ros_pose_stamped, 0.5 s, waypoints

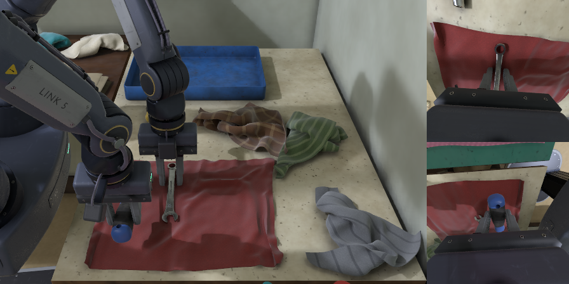R 308 -171 71, 2 20 -98, -100 9 -1, 33. L 390 -19 17, -1 -7 -100, 100 -9 0, 24. Base. Camera 398 -712 611, 9 80 -59, 99 -11 0
right_pose: {position: {x: 0.3079, y: -0.1714, z: 0.0712}, orientation: {x: -0.673, y: 0.733, z: 0.067, w: 0.076}}
right_gripper: {position: 0.0327}
left_pose: {position: {x: 0.3897, y: -0.0190, z: 0.0175}, orientation: {x: 0.736, y: 0.676, z: -0.026, w: 0.023}}
left_gripper: {position: 0.0242}
base: {forward: 0.0000, left: 0.0000, turn_left: 0.000}

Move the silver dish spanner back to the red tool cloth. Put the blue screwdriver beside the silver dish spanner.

right_pose: {position: {x: 0.3133, y: -0.1706, z: 0.0706}, orientation: {x: -0.673, y: 0.733, z: 0.067, w: 0.077}}
right_gripper: {position: 0.0251}
left_pose: {position: {x: 0.3874, y: 0.0069, z: 0.0561}, orientation: {x: 0.740, y: 0.672, z: -0.024, w: 0.022}}
base: {forward: 0.0000, left: -0.0002, turn_left: -0.001}
